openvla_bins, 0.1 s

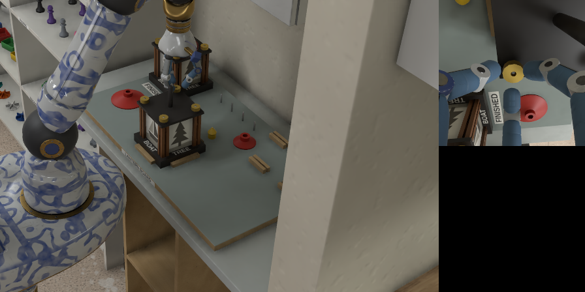R -107 -158 1821, -6 82 57, -100 -4 -5, 25, tips 0 -21 146, 18 11 146, -18 10 147. Base. Camera 1173, 5 -78 -62

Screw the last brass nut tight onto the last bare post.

128 130 129 131 90 102 44 128 128 128 128 128 128 128 128 128 128 128 128
